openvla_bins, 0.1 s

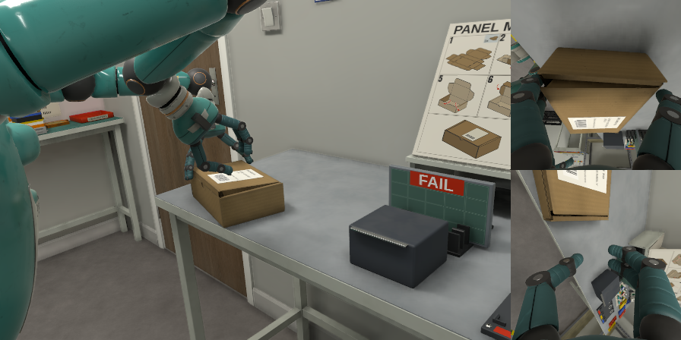R -40 -24 825, 62 59 52, 61 -78 15, 36, tips 0 -27 145, 12 26 146, -12 26 146. L -99 -2 1094, 21 98 -2, 90 -19 38, 126, tips 0 93 134, 12 -79 144, -12 -77 145. Base. Camera 1192, -9 -95 -31

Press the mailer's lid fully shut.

128 128 128 128 128 128 72 128 128 128 128 128 128 128 128 128 128 127 128 128 128 128 255 128 127 130 128 128 128 128 128 128 128 128 128
